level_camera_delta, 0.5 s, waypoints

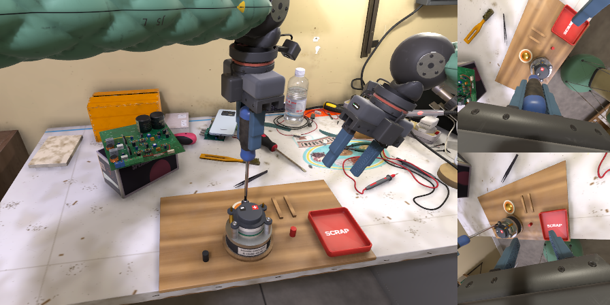R 217 338 465, -42 91 -7, 89 42 16, 60. L 36 270 449, 0 100 0, 44 0 -90, 29. Camera 1261, 0 56 83, 100 -1 0

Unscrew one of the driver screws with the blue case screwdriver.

R500500500 L500503500500370500471
